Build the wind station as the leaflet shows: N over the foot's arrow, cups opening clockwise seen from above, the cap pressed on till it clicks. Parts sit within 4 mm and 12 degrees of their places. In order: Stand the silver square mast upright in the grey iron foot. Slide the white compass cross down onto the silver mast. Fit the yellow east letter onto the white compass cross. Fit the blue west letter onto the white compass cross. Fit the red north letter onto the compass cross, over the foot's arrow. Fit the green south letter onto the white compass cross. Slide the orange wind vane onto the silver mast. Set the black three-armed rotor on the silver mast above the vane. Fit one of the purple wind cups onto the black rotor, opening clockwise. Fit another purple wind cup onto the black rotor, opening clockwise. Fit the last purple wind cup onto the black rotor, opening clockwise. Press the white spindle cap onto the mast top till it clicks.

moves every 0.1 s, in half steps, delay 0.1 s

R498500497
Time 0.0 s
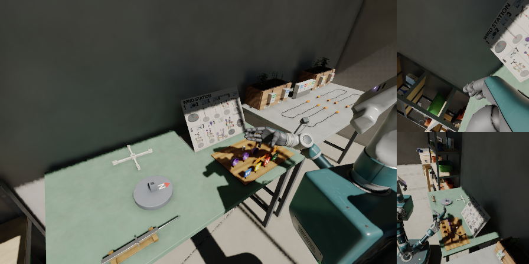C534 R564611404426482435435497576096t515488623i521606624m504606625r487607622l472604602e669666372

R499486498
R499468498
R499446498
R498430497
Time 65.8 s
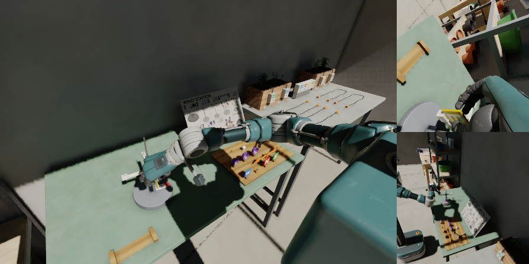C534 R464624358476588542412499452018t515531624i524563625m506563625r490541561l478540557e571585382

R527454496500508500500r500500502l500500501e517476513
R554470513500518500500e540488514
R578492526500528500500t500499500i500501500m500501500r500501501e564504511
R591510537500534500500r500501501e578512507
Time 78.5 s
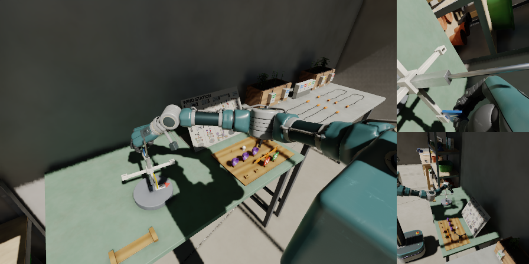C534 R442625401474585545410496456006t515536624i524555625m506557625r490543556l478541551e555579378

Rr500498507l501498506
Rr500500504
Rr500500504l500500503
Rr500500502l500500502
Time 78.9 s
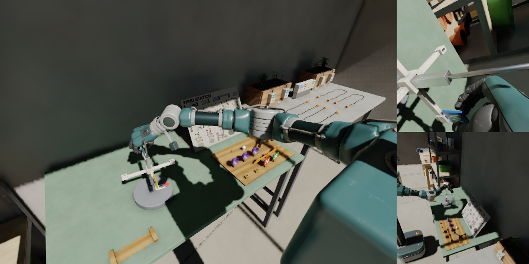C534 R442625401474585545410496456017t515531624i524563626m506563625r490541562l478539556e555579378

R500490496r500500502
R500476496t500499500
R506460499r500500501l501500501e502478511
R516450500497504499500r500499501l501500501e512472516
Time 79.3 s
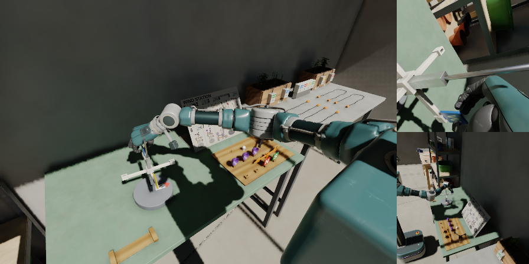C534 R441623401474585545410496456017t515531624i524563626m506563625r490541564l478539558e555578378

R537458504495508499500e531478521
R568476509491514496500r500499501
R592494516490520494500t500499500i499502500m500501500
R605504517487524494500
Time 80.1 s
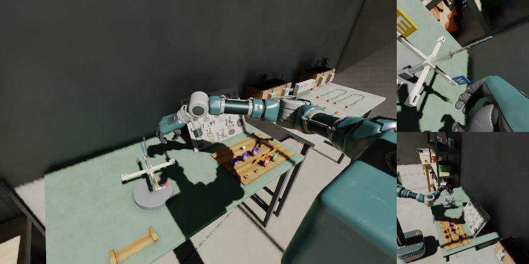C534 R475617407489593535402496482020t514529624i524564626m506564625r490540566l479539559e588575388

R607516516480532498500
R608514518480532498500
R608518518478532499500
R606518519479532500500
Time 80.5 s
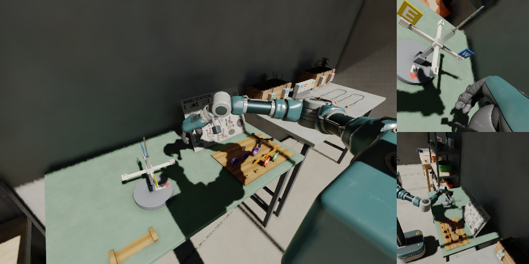C534 R496621410497597524400496502020t514529624i524564626m506564625r490540566l479539559e603575388

R608520518480534502500
R608518518479534503500
R608520518480534505500e587480470
R608520518481534507500
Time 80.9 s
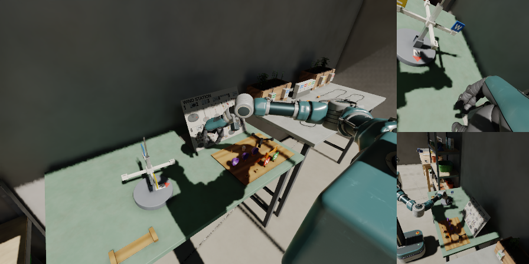C534 R519625414499600509404497527020t514529624i524564626m506564625r490540566l479539559e622574383

R610524517481532507500
R609524515481532507500
R608524518482532508500
R608524518483530510500
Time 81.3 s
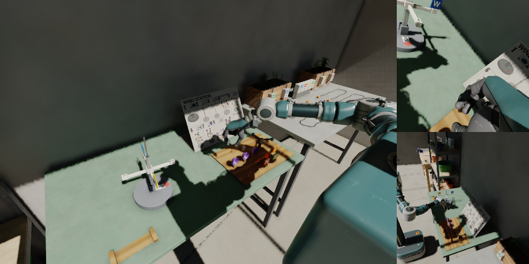C534 R545630418493600494415497552020t514529624i524564626m506564625r490540566l479539559e643568372

R610526517485530511500
R608528514485528511500
R603528514487526510500
R596528514490524511500
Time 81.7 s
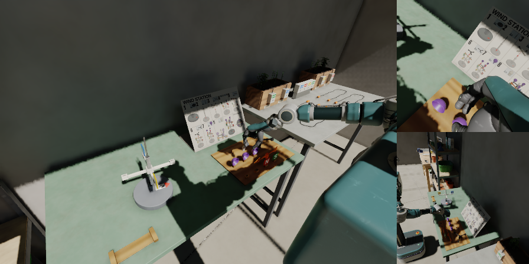C534 R565635422484598486426498568020t514529624i524564626m506564625r490540566l479539559e652563365

R587528510492520510500
R576526507492516507500
R561526506494514506500
R549528504496512505500
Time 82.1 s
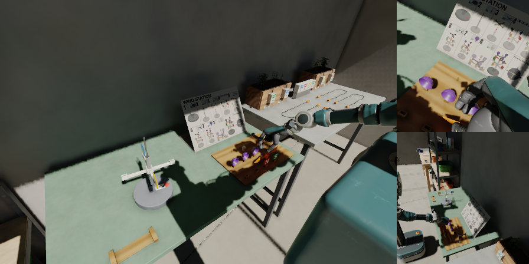C534 R583641425476595483438498578020t514529624i524564626m506564625r490540566l479539559e658557360

R532530500498508504500
R512530497
R497524495
hold
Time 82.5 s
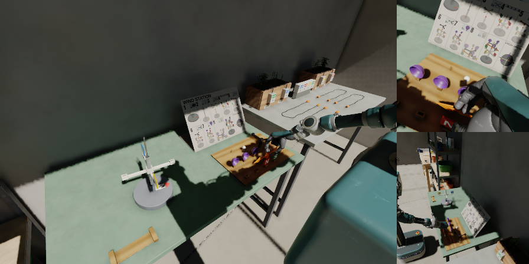C534 R591649426472594482443499582020t514529624i524564626m506564625r490540566l479539559e658558360

R495500496500500500500
hold
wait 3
R497496499
hold
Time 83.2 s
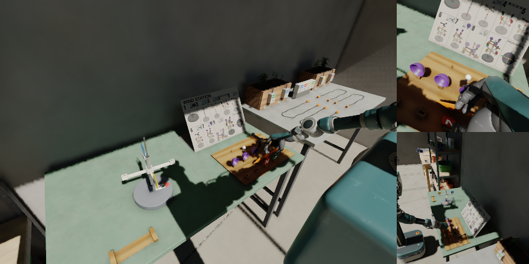C534 R590650425472594482443499582020t514529624i524564626m506564625r490540566l479539559e658559360

hold
hold
R495514496500502500500
R492528493
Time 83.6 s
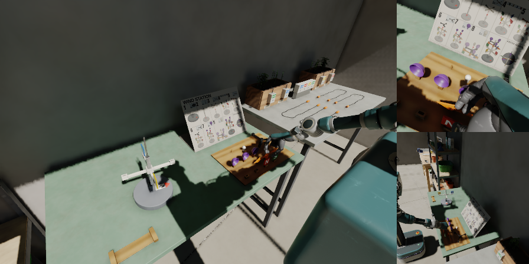C534 R590650426472594482443499582020t514529624i524564626m506564625r490540566l479539559e658559360

R493536492
R494534494
R494528494
R494520494
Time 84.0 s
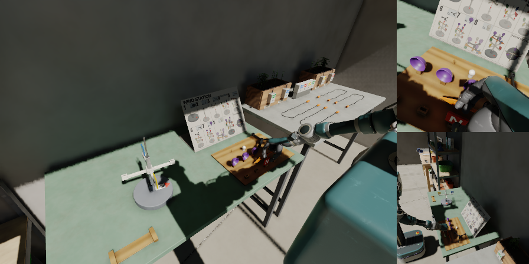C534 R589658425471594482443499582020t514529624i524564626m506564625r490540566l479539559e656563362

R497510495
hold
hold
Rt501502500i500497500m500497500
Rt501504500i500494500m500495500
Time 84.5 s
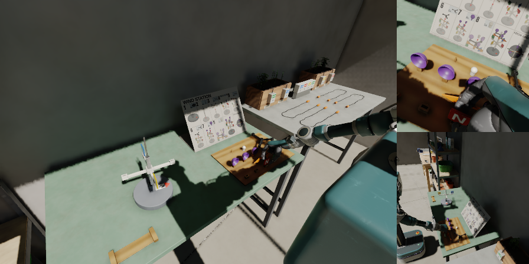C534 R589659425472594482443499582020t514529624i524564626m506564625r490540566l479539559e655564362

Rm500495500
Rt500504500i500494500m500495500
Rt500503500i500494500m500495500
Rt500503500i500494500m500495500
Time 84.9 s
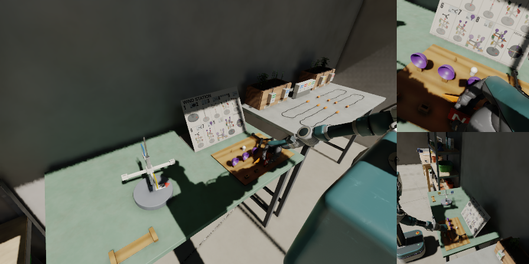C534 R589659425472594482443499582011t515533624i524558626m506559625r490540566l479539559e655564362

Rt500503501i500494500m500495500
Rt500504501m500495500
R499496498t500505500
R499490498t500505498i499496499m500498499
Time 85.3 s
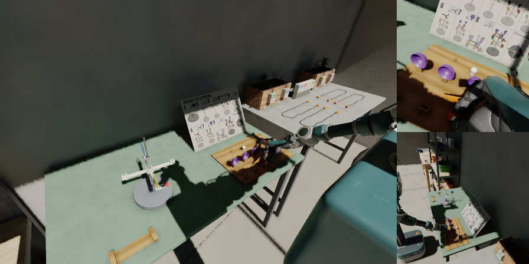C534 R589659425472594482443499582002t515536625i525552626m506553626r490540566l479539559e655564362

R496482498t501510496i498494498m500496497r500500497l500500498
R496470498t501515494i497492497m499494496
R498462497r500500497l501500497
R498460497t502515495i498491497m499492497r500500497
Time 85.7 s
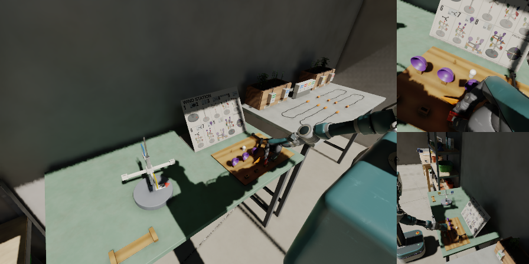C534 R588656425471594482443499582000t515537624i524551626m506553625r490540564l479539558e656562362

R499464498l501501498
R499478498499500498500r500500497l500500498
R499490498
Rm500493496r500501497l500500498
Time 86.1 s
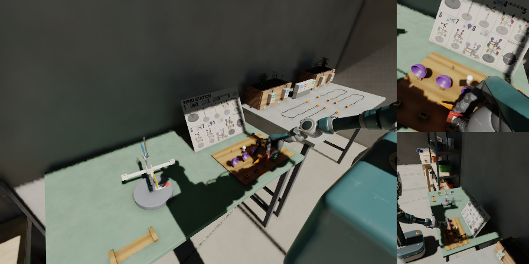C534 R589649425472594482443499582000t515537624i525550626m506552626r490540561l479540555e658559360

hold
R496496498
R495482496r500501498l500501498
R493464495500502500500
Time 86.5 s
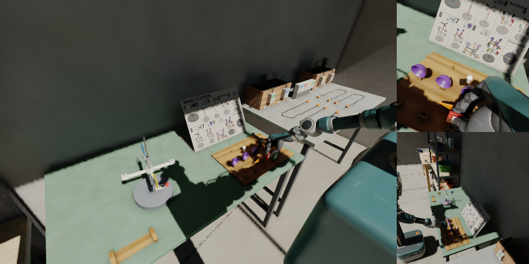C534 R589649425472594481443499582000t515537624i525550626m507552626r490541558l479540553e658559360

R484448493
R472442491500504500500r500501499l500501499
R451440484500504500500
R433438481501504502500
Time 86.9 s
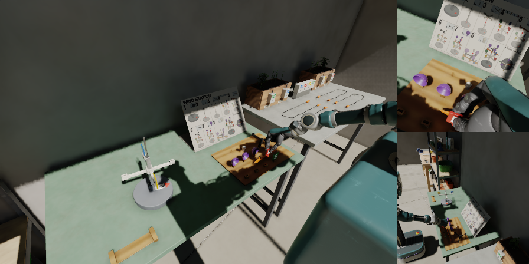C534 R585640424472594482445499583000t515537624i525550626m507552626r490542557l478541551e659555358

R419442476501504502500
R410448474500506500500
R405456472500506500500
R401462470501506502500
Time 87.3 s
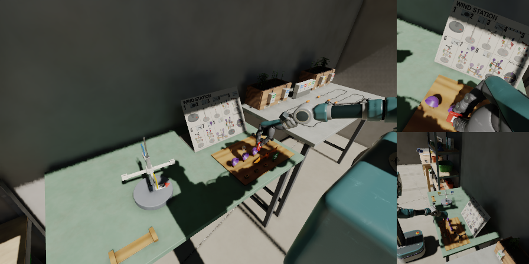C534 R570628419471594483447499585000t515537624i525550626m507552626r490542556l478542551e658556359

R400466471501508502500e464530537
R400470471501508502500
R397472470501506502500
R397478467501506502500
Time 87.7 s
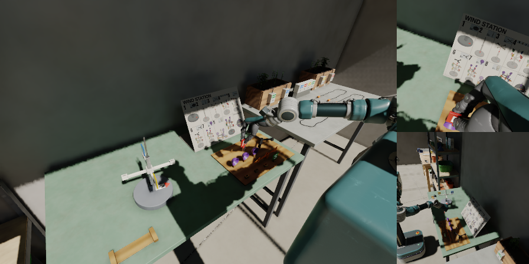C534 R549621414469594485451498587000t515537624i525550626m507552626r490542556l478542551e651562367

R397478470501506502500
R399482469501506502500
R397484467500506500500t503516495r499501499
R396486468500506500500e405536539
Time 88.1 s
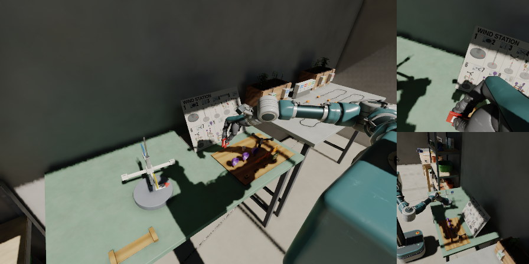C534 R527617408467593486455497589000t515537624i525550626m507552626r490542556l478542551e636572376

R396488468501506502500e400528535
R397490467501506502500e401526528
R400494468503506501500e398526520
R402496471503506501500e399522513
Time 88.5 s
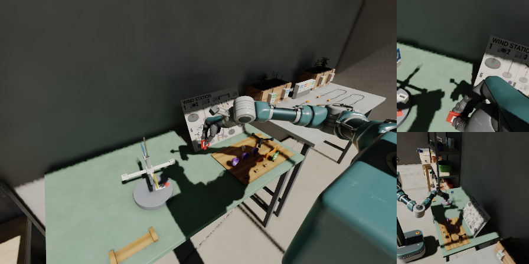C534 R505614401466593487459497591000t516537625i525550626m507552626r490543556l478542551e615579384

R409500472e405518507
R418500474501504502500e415516501
R429504477e425512498
R438506481500504500500e435508496
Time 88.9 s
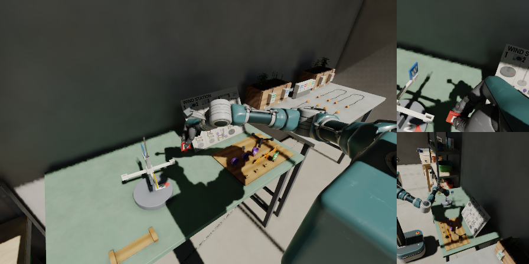C534 R484614396465593489462496593000t516537625i525550626m507552626r490543556l478542551e591584385

R449510484
R459514485501502502500
R475520489
R490520494
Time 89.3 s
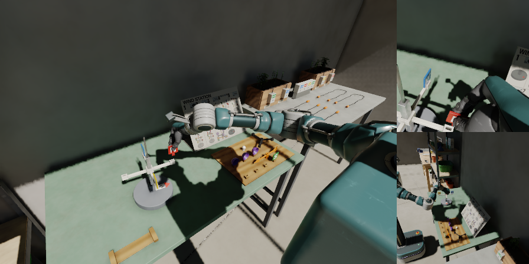C534 R474616393465593490464497593000t516537625i525550626m507552626r489543556l478542551e583585384

R498512497
R500504496
hold
hold
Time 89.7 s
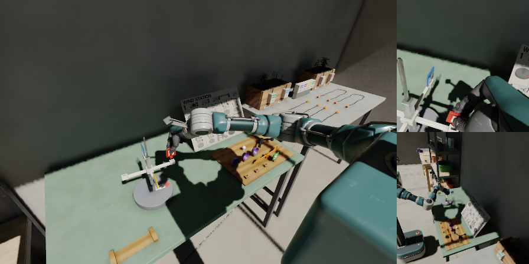C534 R473619393465593490464496593000t516537625i525550626m507552626r489543556l478542551e582587384

hold
hold
R501500497
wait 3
R501504497501500497500
R501508497500498496500t504516494i497492497m499492496
R501510497500498496500
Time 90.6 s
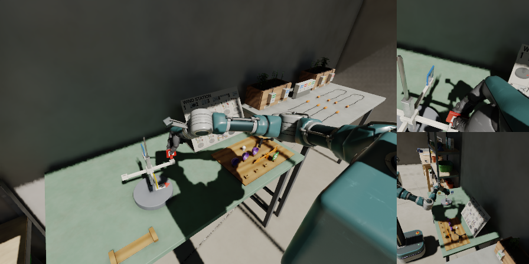C534 R473620392466593490464497593000t516537625i525550626m507552626r490543556l478542551e582587384

R501510497
R500510496
R500510496
R499510498
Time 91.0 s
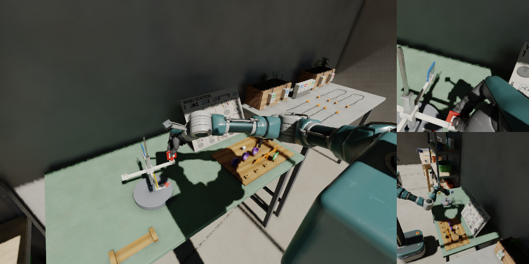C534 R473622392467594490463497593000t516537625i525550626m507552626r489543556l478542551e581587383

R500508500
R501506497
R501506497
hold
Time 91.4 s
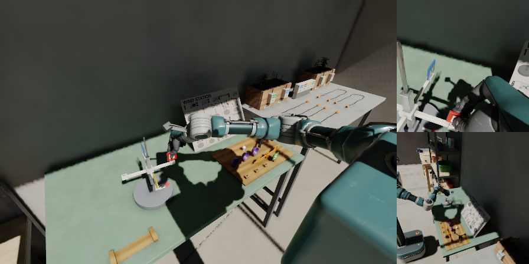C534 R473624392467594490463497593000t516537625i525550626m507552626r489543556l478542551e582588383

hold
hold
Rt501508498i498496499m499496498
Rt499500500i500501500m500499500
Rt500499500m500501500
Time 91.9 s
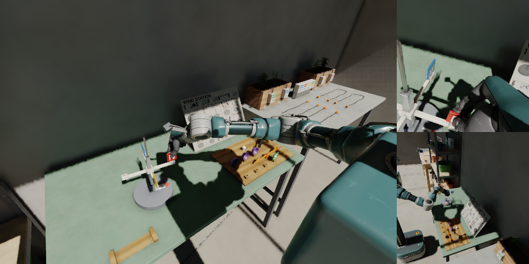C534 R474625393467594490463497593000t516537625i525551626m507552626r489543556l478542551e582589383

Rt501499500i500502501m500502500
Rt501499500i501507502m500503500
Rt501498500m500503500
Rt500493499i500511499m500509499r500499504l500499503
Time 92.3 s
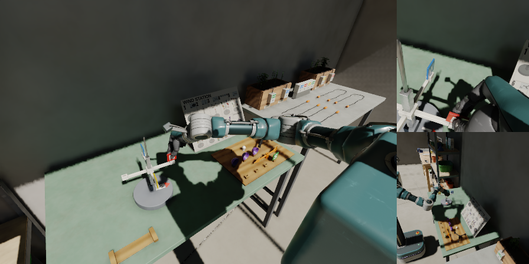C534 R474625393467594490463497593005t516534625i525554627m507555626r489543556l478542551e582589383

Rt499494499
Rt499497500i499507499r500498507l501498506
Rt499501500i499503499m499503500l501499503
Rr500500504l500500503
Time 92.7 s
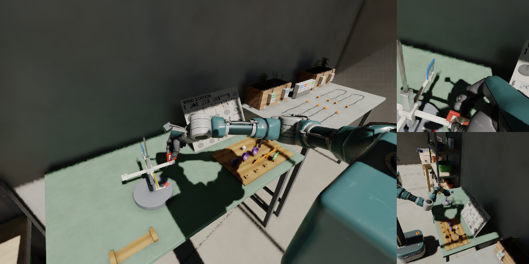C534 R473625393467594490463497593019t516529624i525563626m507562625r490542560l478540554e582589383

Rt500501500r500500502l500500502
R502492496r500500502
R506478499
R515462503r500500502l501500501
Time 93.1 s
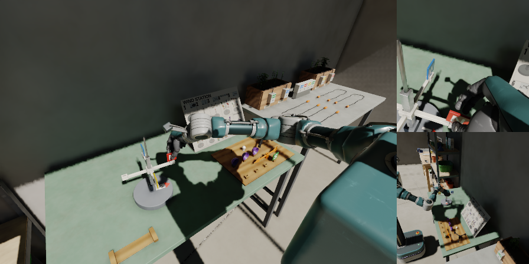C534 R474624392467594490463497593018t515530625i524563625m506564625r490541564l478540558e582588383

R525454506e524472514
R545460513500498500500r500499501
R569478520501496497500l500499501
R590494526t500499499i500501500m500501500
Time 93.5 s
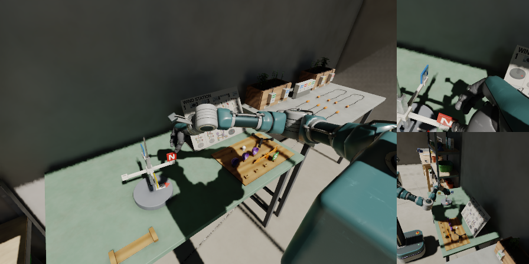C534 R479616394467594490463497593019t515530625i524563625m506564625r490541566l479540559e587584385

R599504530501496497500t500499499
R601510531500496496500t500499500
R603512530501494495500l501500500e604474488
R602514528501494495500e603470482
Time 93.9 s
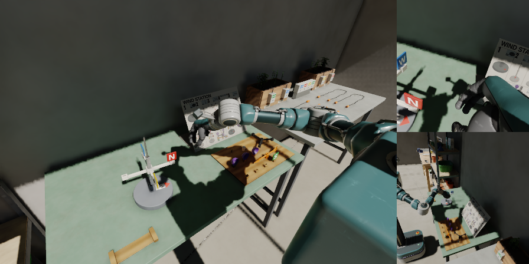C534 R500617401469595489460498592020t515529624i524564625m506565625r490540566l478539560e607582385

R601516531e599470475
R601518531501496497500
R601518531501494495500
R601518531501494495500
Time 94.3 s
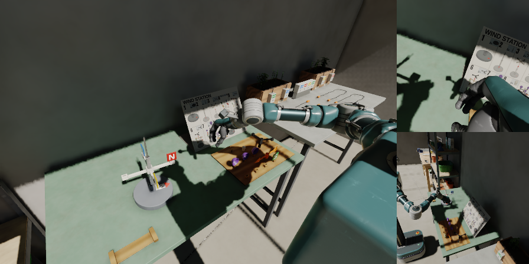C534 R521620408472595489457498590021t515529624i524564625m506565625r490540566l479539560e628575380

R600520529501494495500
R600522529502494496500
R601522531502494496500
R603524530501494495500
